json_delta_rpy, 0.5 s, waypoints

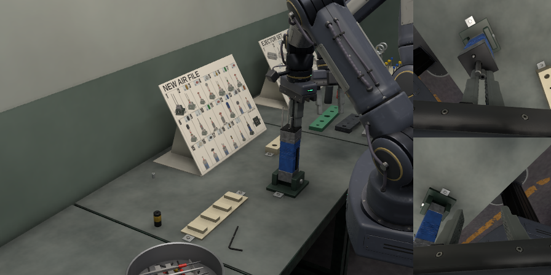R 289 -303 181, -17 30 -94, -86 -50 0, 55. L 355 -137 199, 0 1 -100, 73 -68 -1, 9. Base. Camera 77 1126 721, 36 -84 -41, -92 -39 -2

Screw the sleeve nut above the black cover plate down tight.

{"right": {"position": {"x": -0.1, "y": -0.1, "z": -0.1}}, "left": {"position": {"x": 0.0, "y": -0.9, "z": 0.8}, "rotation": {"roll": -0.2, "pitch": 0.0, "yaw": 5.0}, "grip": 0.22}}
